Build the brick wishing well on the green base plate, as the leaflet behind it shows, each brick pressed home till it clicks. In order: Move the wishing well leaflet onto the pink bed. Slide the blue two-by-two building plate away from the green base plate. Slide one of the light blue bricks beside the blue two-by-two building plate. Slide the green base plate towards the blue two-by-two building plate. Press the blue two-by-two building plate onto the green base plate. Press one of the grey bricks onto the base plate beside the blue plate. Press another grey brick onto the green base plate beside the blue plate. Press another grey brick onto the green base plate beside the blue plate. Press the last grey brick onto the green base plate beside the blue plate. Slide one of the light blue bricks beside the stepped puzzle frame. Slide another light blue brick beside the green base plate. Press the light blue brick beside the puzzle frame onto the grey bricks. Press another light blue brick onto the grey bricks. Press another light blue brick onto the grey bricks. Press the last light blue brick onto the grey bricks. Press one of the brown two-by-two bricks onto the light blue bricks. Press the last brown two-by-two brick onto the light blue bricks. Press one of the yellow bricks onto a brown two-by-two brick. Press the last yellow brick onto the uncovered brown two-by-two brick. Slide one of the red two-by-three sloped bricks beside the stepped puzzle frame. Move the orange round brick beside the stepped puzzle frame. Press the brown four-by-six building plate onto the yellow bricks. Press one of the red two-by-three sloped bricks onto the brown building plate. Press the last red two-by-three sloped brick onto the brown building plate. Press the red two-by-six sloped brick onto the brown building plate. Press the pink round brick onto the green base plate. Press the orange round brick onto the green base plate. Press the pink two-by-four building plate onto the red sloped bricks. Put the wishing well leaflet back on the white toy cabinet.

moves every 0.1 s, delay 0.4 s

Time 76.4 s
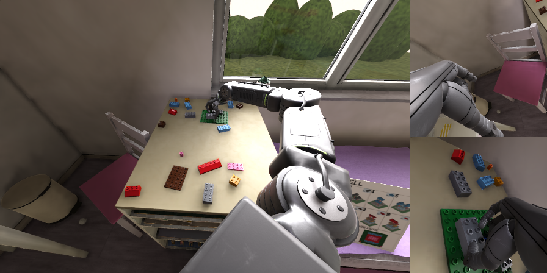C544 R510612414497600500438498579017t514519591i515558592m505538553r492535548l482535543e569554337 L376545269500600500535500406060t513511603i513411604m505464563r492466556l482467550e390525176 E456543

R502501499
R501501501
R499501501
R498501499
R499502498
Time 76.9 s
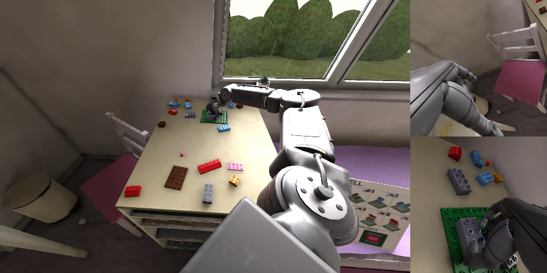C544 R510614414495600500441498581017t514519591i515558592m505538553r492535548l482535543e569555337 L376545269500600500535500406060t513511603i513411604m505464563r492466556l482467550e390525176 E456543

R500506498
R501511499
R501515499
R501518499500500500500
R501517500
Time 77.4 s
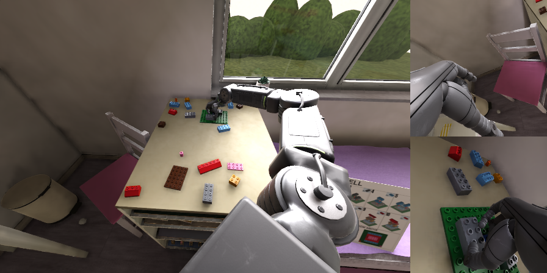C544 R510614415495600500441498581017t514519591i515558592m505538553r492535548l482535543e568555337 L376545269500600500535500406060t513511603i513411604m505464563r492466556l482467550e390525176 E456543

R501514500
R501509500
R501503500
R501500500
R501498500
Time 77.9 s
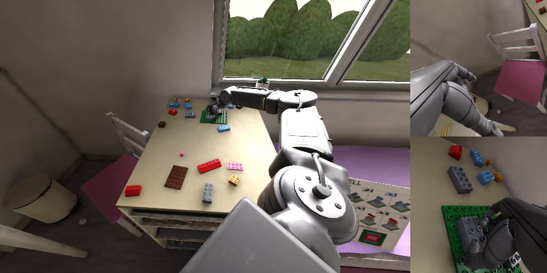C544 R510616415494600501442496581017t514519589i515559591m505538553r492535548l482535543e568556338 L375545269500600501535501406060t513511603i513411604m505464563r492466556l482467550e390525177 E456543

R501498499
hold
hold
R501498499t500507498i501492497
R500496498t500502499i500497499
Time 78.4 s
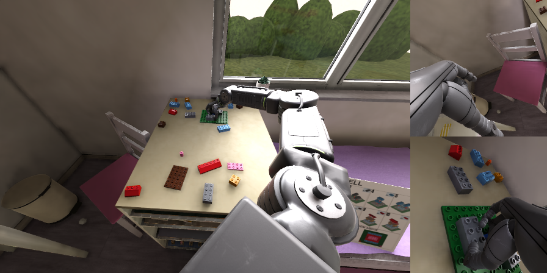C544 R510615415495600500441497581017t514519591i515558591m505538553r492535548l482535543e568556337 L375545269500600500535500406060t513511603i513411604m505464563r492466556l482467550e390525176 E456543

R500487494t500499500i500501500
R499478487t500498500i500502500
R498470471500500499500t500497500i500503500
R497467455500499499500t499497500i499505500m500499504r500499503l500499501
R496471441500499498500m500499506l500498504
R496477434500498498500m500499506l500499503
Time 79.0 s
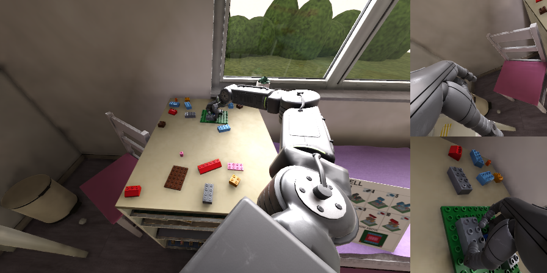C544 R510614414495600500441497581017t514519591i515558592m505538553r492535548l482535543e569555336 L376545269500600500535500406060t513511603i513411604m505464563r492466556l482467550e390525175 E456543

R495485430499498498500m500500505r500498503l501499505
R495492429499498498500r500498503
R495498429499498498500m500500502
R495503431r500500502e517508482
R496507442m500500501l500500501e513508487 Le499502501
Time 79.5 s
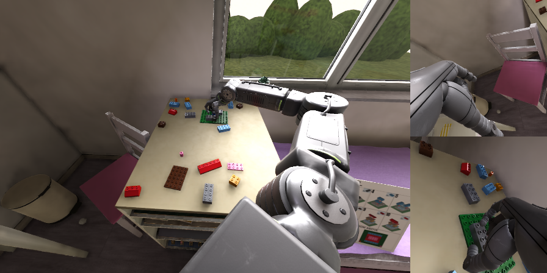C544 R508602396497600501441498580022t513515591i514563592m505537559r492534550l481534546e582554329 L376545269500600500535500406060t513511603i513411604m505464563r492466556l482467550e390525176 E456543

R497509455498499499500e507507491
R498507473r500501501
hold
Rr500501501
R500500498500500500500
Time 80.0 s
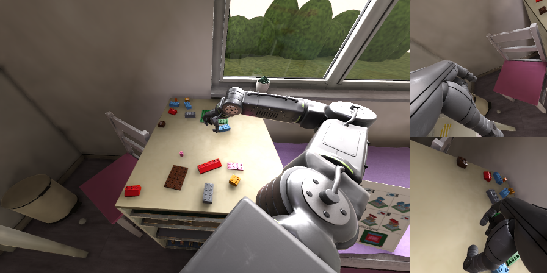C544 R506601367499600501439499579023t513515591i514563592m505537562r492533554l482533549e591557320 L375544269500600500535500406060t513511603i513411604m505464563r492466556l482467550e390525176 E456543

hold
hold
R501499499
B500500499
B500500489
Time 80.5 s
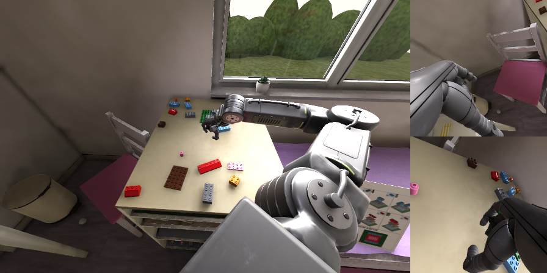C544 R506603360500600499438501579023t513515591i514563592m505537562r492534555l482533550e592558319 L376545269500600500535500406060t513511603i513411604m505464563r492466556l482467550e390525176 E456543

B501501472
B502502455
B502502446
B502502446
B502501455
